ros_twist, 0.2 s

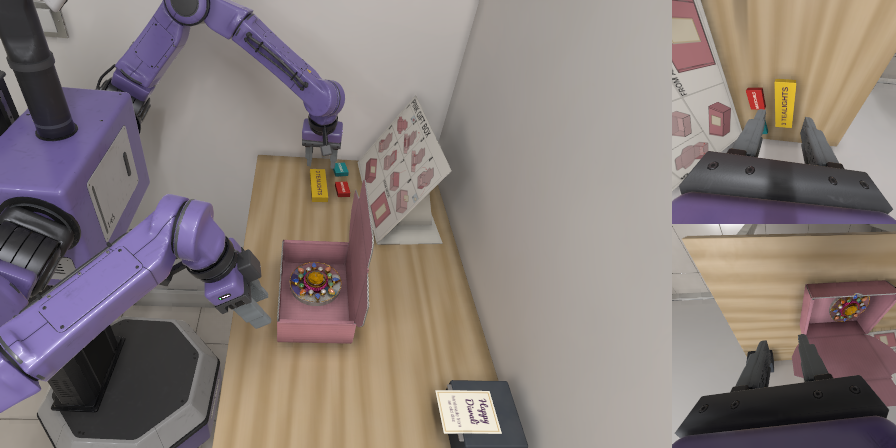R 445 -275 222, 44 9 -89, -20 98 0, 40. L 540 266 134, 4 22 -97, -100 6 -2, 50. Base. Camera 512 -731 840, 6 73 -68, 100 0 10

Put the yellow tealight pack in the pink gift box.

right_twist: {linear: {x: 0.000, y: 0.000, z: 0.000}, angular: {x: 0.00, y: 0.00, z: 0.00}}
right_gripper: {position: 0.040}
left_twist: {linear: {x: 0.011, y: 0.083, z: -0.172}, angular: {x: 0.08, y: 0.08, z: 0.19}}
left_gripper: {position: 0.050}
cmd_vel: {linear: {x: 0.000, y: 0.000}, angular: {z: 0.00}}
